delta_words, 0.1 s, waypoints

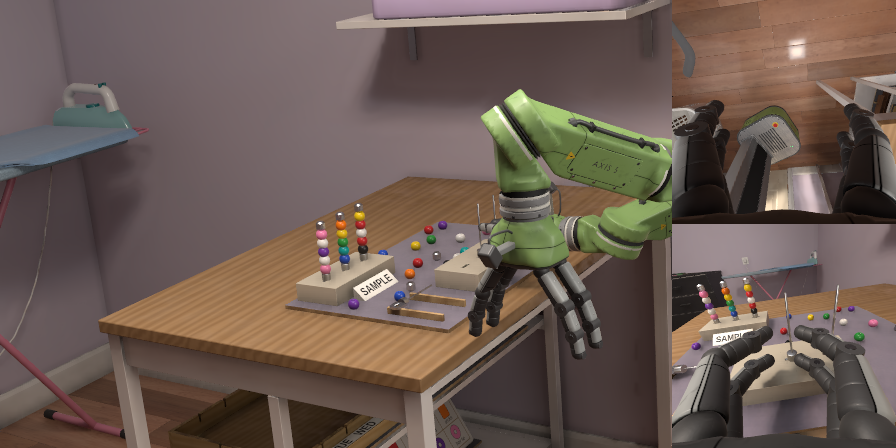R 221 589 1934, -76 12 63, 64 10 76, 22, tips 18 -19 147, 18 19 147, -18 20 147, -18 -20 146. L 187 519 1282, 0 100 0, -73 0 69, 126, tips 18 74 147, 18 -74 147, -18 -74 147, -18 74 147. Base. Camera 676, -3 27 96, 99 11 0

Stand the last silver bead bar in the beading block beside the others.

R left 47 up 12 near 43 tipnear 30 cw 22 tipright 6 close 1t500501500i500501500m500500500r500500500 L left 1 tipaway 0 B500500500
